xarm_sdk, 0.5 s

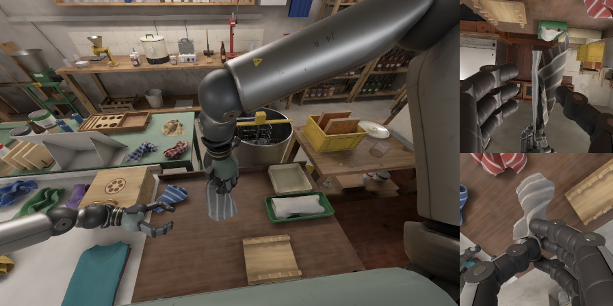R 393 -10 366, 0 0 -100, -57 -82 0, 0, tips 0 -6 143, 23 2 144, 0 12 147, -23 2 144. L 372 192 205, -1 -95 -31, 100 -1 -1, 39, tips 0 29 145, 23 -27 147, 0 -28 147, -23 -27 147. Base. Camera 134 -6 780, 68 -8 -73, -11 -99 0
right.set_servo_cartesian([392.5, -10.0, 365.7, -180.0, -0.2, -34.6])
right.set_gripper_position(0)
right.move_thumb(0.0, -5.6, 142.7)
right.move_index(23.0, 2.0, 144.0)
right.move_middle(0.0, 11.9, 147.3)
right.move_ring(-23.0, 2.3, 144.3)
left.set_servo_cartesian([372.5, 191.6, 204.8, -178.1, 72.0, 91.3])
left.set_gripper_position(263)
left.move_thumb(0.0, 29.2, 145.1)
left.move_index(23.0, -27.2, 146.7)
left.move_middle(0.0, -27.6, 146.8)
left.move_ring(-23.0, -27.4, 146.9)
base.move(0.0, 0.0, 0.0)

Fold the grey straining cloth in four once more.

right.set_servo_cartesian([392.8, -10.1, 365.7, -180.0, -0.2, -34.6])
right.move_thumb(0.0, 1.6, 139.1)
right.move_index(23.0, 2.1, 143.6)
right.move_middle(0.0, 2.2, 143.9)
right.move_ring(-23.0, 2.2, 144.1)
left.set_servo_cartesian([379.6, 159.7, 200.8, -177.0, 74.4, 86.1])
left.set_gripper_position(174)
left.move_thumb(0.0, 23.2, 145.0)
left.move_index(23.0, -21.1, 146.7)
left.move_middle(0.0, -20.9, 146.8)
left.move_ring(-23.0, -20.7, 146.8)
base.move(0.2, -0.1, 0.0)
